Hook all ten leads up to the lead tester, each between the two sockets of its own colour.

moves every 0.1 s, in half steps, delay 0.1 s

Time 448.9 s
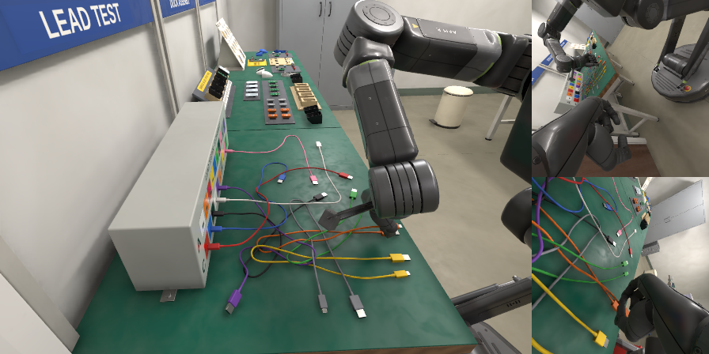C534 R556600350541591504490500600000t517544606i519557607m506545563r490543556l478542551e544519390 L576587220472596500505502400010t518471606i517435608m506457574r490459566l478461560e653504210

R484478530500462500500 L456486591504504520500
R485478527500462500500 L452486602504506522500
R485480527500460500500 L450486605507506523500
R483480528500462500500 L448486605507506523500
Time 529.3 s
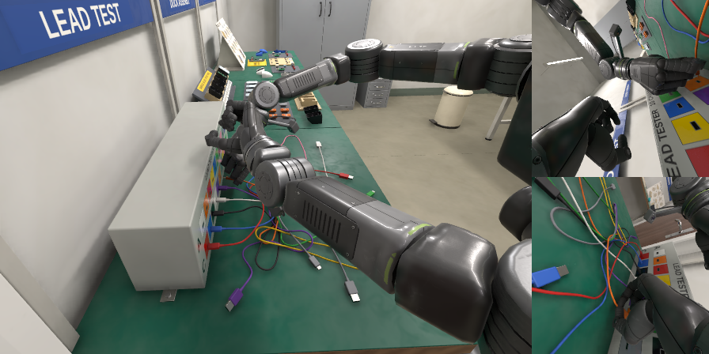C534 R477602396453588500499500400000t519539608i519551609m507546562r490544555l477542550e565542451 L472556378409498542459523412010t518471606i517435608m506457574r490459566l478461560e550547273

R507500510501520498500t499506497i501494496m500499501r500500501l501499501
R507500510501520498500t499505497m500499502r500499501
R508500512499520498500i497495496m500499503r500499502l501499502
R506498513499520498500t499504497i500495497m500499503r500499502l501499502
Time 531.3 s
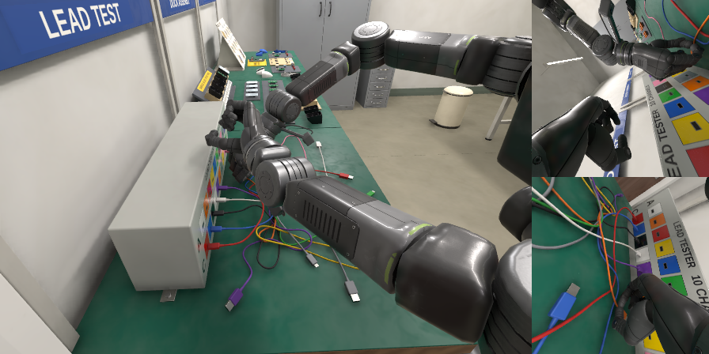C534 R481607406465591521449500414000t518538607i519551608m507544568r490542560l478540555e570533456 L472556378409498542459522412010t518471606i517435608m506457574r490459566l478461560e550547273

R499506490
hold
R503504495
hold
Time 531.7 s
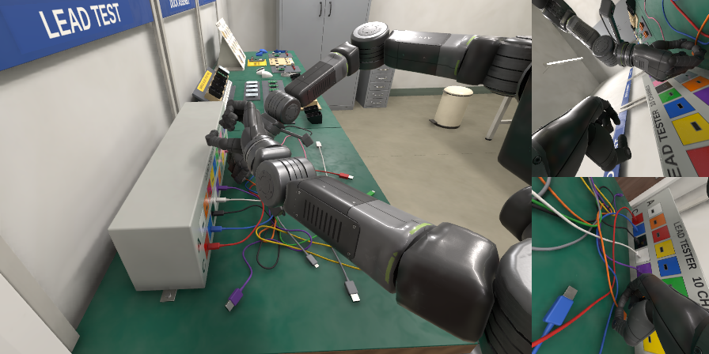C534 R481608405465591521449500414000t519538607i519551608m507544568r490542560l478540555e569533455 L472556378409498542459522412010t518471606i517435608m506457574r490459566l478461560e550547273

Rt499506498i501495497l501500499
Rm500500499r500500499
Rt499504498i500497498m499500500
Rt499497500i499505499m500500502r500500502l500500502
Rt498491500i498514500r500499505l501498503
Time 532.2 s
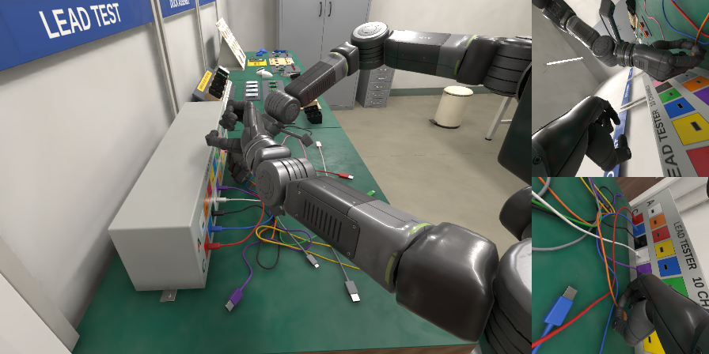C534 R481608405465591521449500414000t518538607i519551608m506544567r490542560l479540554e569533455 L472556378409498542459522412010t518471606i517435608m506457574r490459566l478461560e550547273

Rt499488500i498517500m500498504r500500504l500499505
Rt500488501i498515501m500499504r500500502
Rt500491501i499511501r500500502
Rt500494501i499508501m500501503
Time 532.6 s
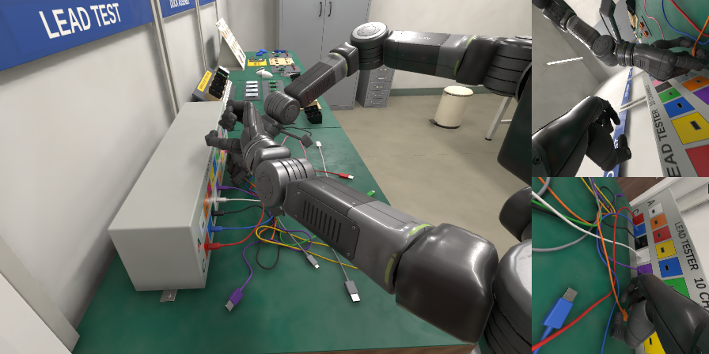C534 R480608405465591521449500414012t517527606i517566607m506542571r490541564l479539559e569533455 L472556378409498542459522412010t518471606i517435608m506457574r490459566l478461560e550547273

Rt500496500
Rt500503499i500497499m500501501r500499500
Rt501512497i502488497m500500498r500500498l500501498
Rt502521493i504480492m500500497r500500497l501500497
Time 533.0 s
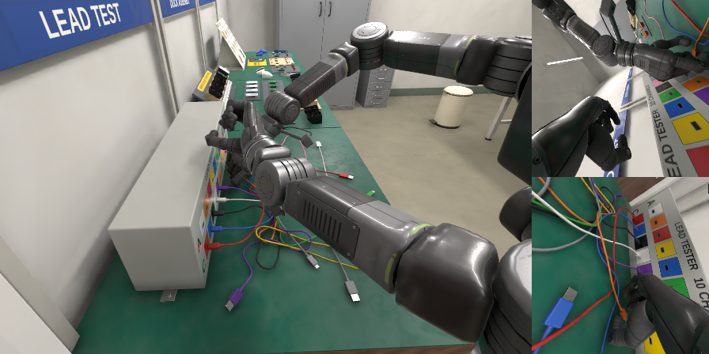C534 R480608405465591521449500414020t517523606i517572607m506543574r490541565l479539559e569533455 L472556378409498542459523412010t518471606i517435608m506457574r490459566l478461560e550547273

Rt503522491i504480490m500500497r500500497l501501497
Rt500492503i498508504m500500502r500500502l500500502
Rt499485505i497515507m500500502r500499503l500500502
Rt499484505i497515507m500500502r500500502
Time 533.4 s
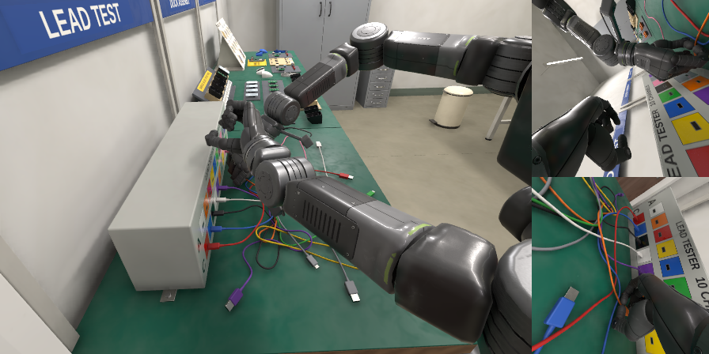C534 R481609405465591521449500414000t518539602i520556602m506543572r490541563l479540557e569533455 L472556378409498542459522412010t518471606i517435608m506457574r490459566l478461560e550547273

Rm500500501r500500501l500500501
Rt500495501i499505502
Rt500500501i500499501
R501502498500502500500t500504500i500496501
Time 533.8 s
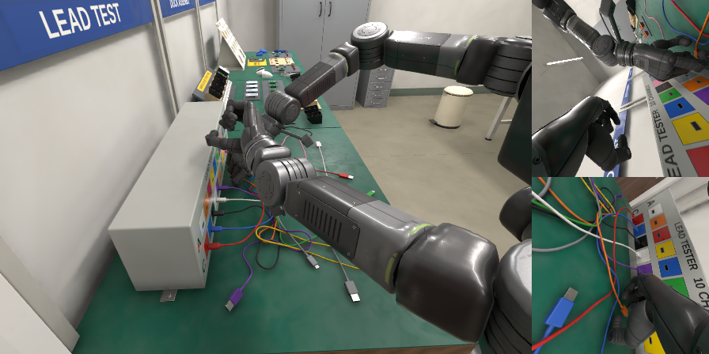C534 R481608405465591520449500414018t517523607i517569607m506543574r490540566l478539559e569533455 L472556378409498542459522412010t518471606i517435608m506457574r490459566l478461560e550547273

R501502498499502502500
R502502499499504502500t501505500i501495500
R502502501499504502500i501496500e499496498
R504502499499502502500
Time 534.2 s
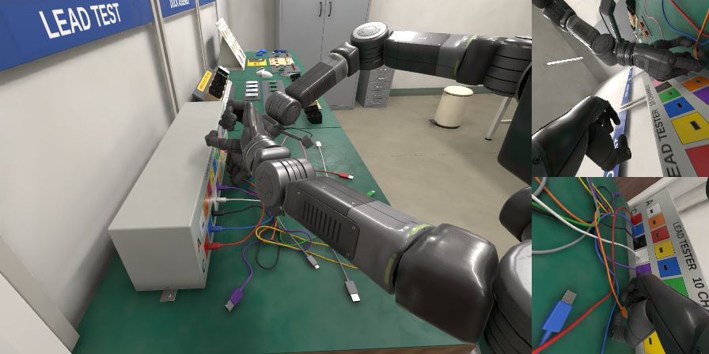C534 R480608404464591520448498415011t517528607i518564608m506543574r490540566l478539559e569533455 L472556378409498542459522412010t518471606i517435608m506457574r490459566l478461560e550547273

R503500497499502502500t500502500i500498500
R503502497499502502500t500503500
R501500498497502503500t501503498i501495498
R501500498497502503500t502514493i503485492m500500498r500500498l501500498
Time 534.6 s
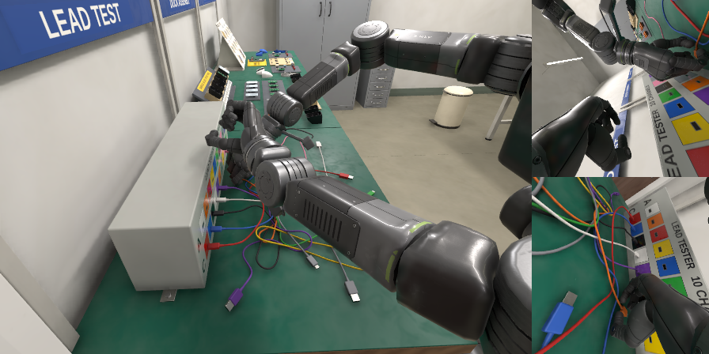C534 R480608404463591519446496416007t517531606i518562608m507543574r490540566l478539559e569533455 L472556378409498542459522412010t518471606i517435608m506457574r490459566l478461560e550546273

R501498498497504505500t503521489i504480488m500500497r500500497
Rt500497503i498506503m500500501r500500501l500500501
R503496497497502505500t499491504i498512506
R503496497499502502500t499489505i497514506
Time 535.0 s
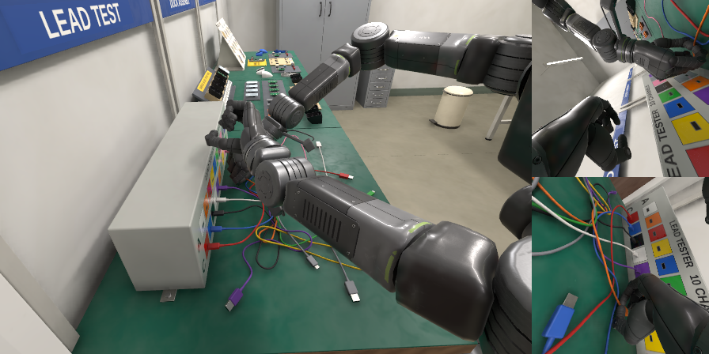C534 R480608404461590519445493417000t518538604i519555605m507543573r490540565l479539559e570533456 L472556378409498542459522412010t518471606i517435608m506457574r490459566l478461560e550546273

Ri499505502
hold
Rt500497502i500498499
R502498499t500503501i501494499
R503498497497502503500
